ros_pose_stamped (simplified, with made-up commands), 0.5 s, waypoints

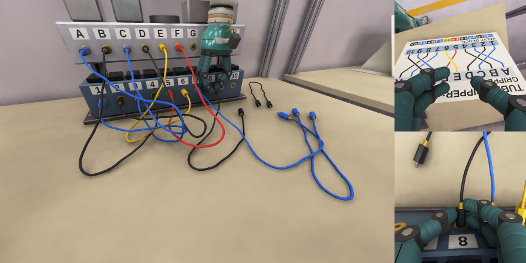R 563 -217 63, -4 7 -100, -8 99 7, 6, tips 0 -12 145, 12 11 147, -12 13 147. L 262 454 363, -1 1 -100, 30 95 1, 27, tips 0 22 146, 12 -21 147, -12 -21 147. Base. Head -20 35. Camera 189 -30 198, 77 -28 -58, -34 -94 0
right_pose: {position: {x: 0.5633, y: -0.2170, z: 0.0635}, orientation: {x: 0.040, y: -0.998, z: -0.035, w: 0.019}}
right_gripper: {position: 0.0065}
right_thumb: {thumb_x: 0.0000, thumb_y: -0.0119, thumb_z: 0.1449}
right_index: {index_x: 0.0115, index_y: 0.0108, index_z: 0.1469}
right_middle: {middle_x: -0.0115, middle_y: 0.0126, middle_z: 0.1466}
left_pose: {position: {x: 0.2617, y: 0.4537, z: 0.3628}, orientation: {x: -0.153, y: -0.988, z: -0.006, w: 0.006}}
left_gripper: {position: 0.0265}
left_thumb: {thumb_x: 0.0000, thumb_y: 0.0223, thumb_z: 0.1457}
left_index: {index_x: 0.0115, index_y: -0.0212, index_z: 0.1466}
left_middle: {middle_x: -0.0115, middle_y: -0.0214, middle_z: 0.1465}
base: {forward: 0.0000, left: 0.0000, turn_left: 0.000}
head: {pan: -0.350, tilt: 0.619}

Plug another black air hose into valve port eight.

right_pose: {position: {x: 0.5775, y: -0.2172, z: 0.0672}, orientation: {x: 0.038, y: -0.999, z: -0.036, w: 0.013}}
right_gripper: {position: 0.0000}
right_thumb: {thumb_x: 0.0000, thumb_y: 0.0058, thumb_z: 0.1361}
right_index: {index_x: 0.0115, index_y: -0.0051, index_z: 0.1399}
right_middle: {middle_x: -0.0115, middle_y: -0.0024, middle_z: 0.1397}
left_pose: {position: {x: 0.2641, y: 0.4536, z: 0.3623}, orientation: {x: -0.153, y: -0.988, z: -0.006, w: 0.007}}
left_gripper: {position: 0.0266}
left_thumb: {thumb_x: 0.0000, thumb_y: 0.0216, thumb_z: 0.1456}
left_index: {index_x: 0.0115, index_y: -0.0206, index_z: 0.1465}
left_middle: {middle_x: -0.0115, middle_y: -0.0215, middle_z: 0.1465}
base: {forward: 0.0003, left: 0.0000, turn_left: 0.000}
